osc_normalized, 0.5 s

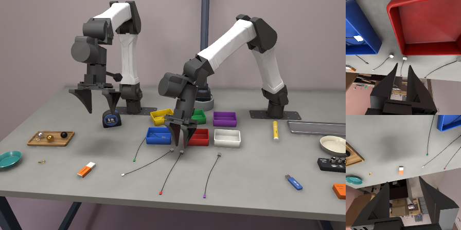R 331 -323 953, 43 -3 -90, 6 100 -1, 75. L 338 -64 838, 50 -17 -85, 31 95 -1, 28. Camera 1033 8 1361, -85 -12 -51, -12 99 -3

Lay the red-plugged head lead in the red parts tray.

[0.000, 0.000, 0.000, 0.000, 0.000, 0.000, -1.00, -0.013, -0.015, -0.151, -0.009, 0.000, 0.003, 0.26]
